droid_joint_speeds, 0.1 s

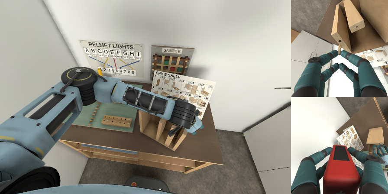R joints 142 105 -91 131 -85 101 67, 366 -401 628, 63 1 -78, -60 65 -48, 33, tips 20 -23 130, 19 26 130, -19 23 130, -19 -25 131. L joints 80 5 -98 105 50 -64 -33, 383 -166 335, 33 -43 -84, 79 61 0, 4, tips 18 10 131, 19 -10 131, -19 -7 131, -19 6 131. Torso joints 924. Base. Head 8 52. Camera 128 7 817, 61 9 -79, 14 -99 0

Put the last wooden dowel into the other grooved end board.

[0.00, -0.01, 0.00, 0.00, 0.00, 0.00, 0.00, 0.83, 0.000, 0.000, 0.000, 0.000, 0.000, 0.000, 0.000, 0.000, 0.000, 0.000, 0.000, 0.000, -0.17, 0.20, 0.01, 0.00, 0.05, 0.30, -0.08, 1.00, 0.000, 0.000, 0.000, 0.000, 0.000, 0.000, 0.000, 0.000, 0.000, 0.000, 0.000, 0.000, 0.000, 0.000, 0.000, 0.00, 0.00, 0.00]
